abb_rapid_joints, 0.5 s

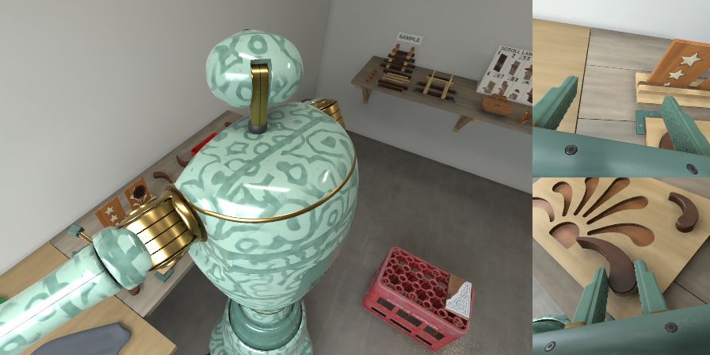R joints 61 47 -114 121 -8 -32 -101, 331 -52 841, 37 70 -61, 89 -46 0, 29. L joints 47 79 -90 137 5 -74 -59, 398 330 931, 82 7 -57, 8 -100 -1, 90. Torso joints 370. Base. Camera -262 324 1667, 47 -53 -71, -73 -69 3
T_ROB_R: MoveAbsJ [61.1,46.8,-114.3,120.5,-7.7,-31.6,-101.2], vmax, fine, tool0;
T_ROB_R: g_MoveTo 29.4;
T_ROB_L: MoveAbsJ [46.8,79.4,-90.3,137.0,4.8,-73.8,-58.7], vmax, fine, tool0;
T_ROB_L: g_MoveTo 90.4;
Set_torso [369.9];
Set_base [0.0,0.0,0.0];

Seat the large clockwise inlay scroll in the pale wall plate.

T_ROB_R: MoveAbsJ [58.5,45.7,-113.1,117.9,-9.9,-31.0,-100.3], vmax, fine, tool0;
T_ROB_R: g_MoveTo 19.2;
T_ROB_L: MoveAbsJ [46.8,79.4,-90.3,137.0,4.9,-73.7,-58.7], vmax, fine, tool0;
Set_base [-0.1,0.1,0.0];
